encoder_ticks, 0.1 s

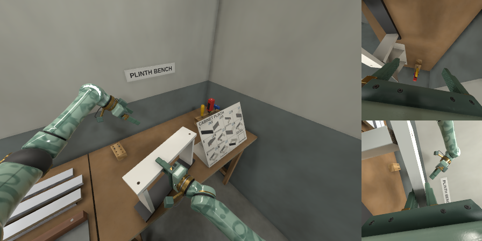R joints 16 11 -57 104 25 -13 89, 381 148 257, 50 87 1, -1 0 100, 18. L joints 53 45 -27 74 105 -96 -8, 593 352 312, 42 -44 -80, 72 69 0, 110. Torso joints 464. Base. Head 9 38. Camera 115 15 694, 78 13 -61, 16 -99 0
2229,2170,1403,3226,2331,1900,3061,18,2647,2562,1739,2894,3242,959,1954,110,464,0,0,2048,2156,2477

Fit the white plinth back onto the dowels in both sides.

2232,2167,1402,3219,2331,1900,3061,0,2648,2561,1738,2891,3242,958,1952,110,463,0,0,2048,2157,2477
